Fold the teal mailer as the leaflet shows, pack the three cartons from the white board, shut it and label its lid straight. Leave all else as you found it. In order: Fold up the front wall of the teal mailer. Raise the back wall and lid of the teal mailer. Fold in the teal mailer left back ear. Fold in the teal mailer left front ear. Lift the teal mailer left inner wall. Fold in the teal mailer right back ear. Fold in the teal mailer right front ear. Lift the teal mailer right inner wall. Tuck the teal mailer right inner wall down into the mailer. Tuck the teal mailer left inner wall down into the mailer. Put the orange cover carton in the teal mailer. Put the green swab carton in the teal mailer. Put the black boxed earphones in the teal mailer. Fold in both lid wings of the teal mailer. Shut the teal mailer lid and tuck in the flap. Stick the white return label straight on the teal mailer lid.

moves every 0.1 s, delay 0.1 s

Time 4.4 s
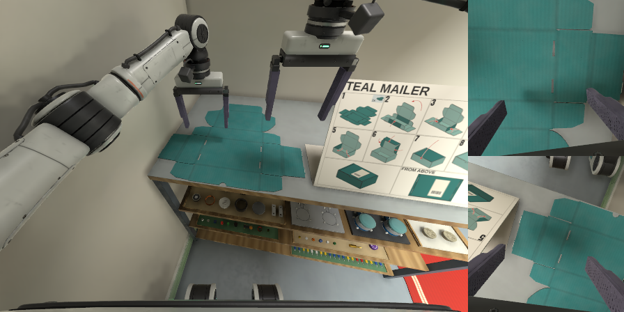C548 R539560336500600500400500500128e594504286 L475587363500600500400500500128e437539301 E500548

hold
E491498
E468494
E436487
E403481
E378475
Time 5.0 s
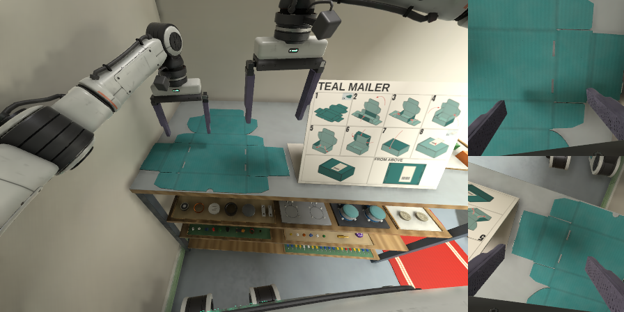C546 R520560340500600500401500483128e583504300 L453588357500600500401500483128e426540289 E490546

E364472
E362472
E374475
E399480
E433487
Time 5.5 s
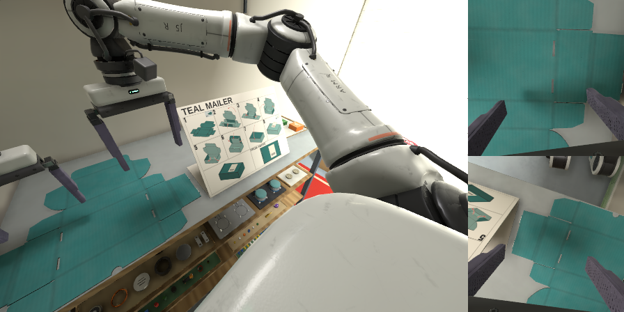C538 R442563325500600500436500423128e516508336 L380591294500600500436500423128e404543225 E450537

hold
hold
hold
hold
hold
hold
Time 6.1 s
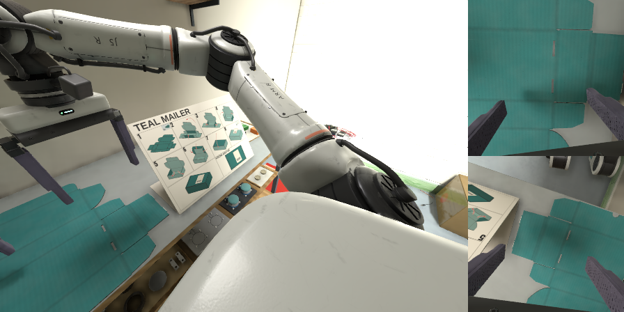C536 R426564314500600500450500413128e497508336 L371592272500600500451500413128e406544209 E440536

hold
E509501
E532505
E564511
E596517
E622521
E636523
